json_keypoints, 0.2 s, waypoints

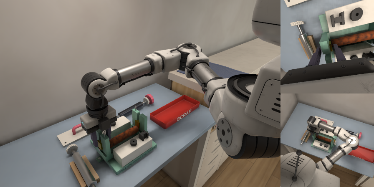R 621 159 93, 0 1 -100, -1 -100 -1, 42. Base. Camera 182 360 555, 65 -57 -50, -66 -75 0
{"arm": {"points": [621.5, 158.7, 212.8, 621.6, 190.7, 93.0, 620.8, 128.3, 92.6]}, "base": [0.0, 0.0, 0.000]}

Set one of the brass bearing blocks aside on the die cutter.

{"arm": {"points": [621.5, 158.7, 206.8, 621.6, 190.7, 87.0, 620.8, 128.3, 86.6]}, "base": [-0.2, 0.0, 0.000]}
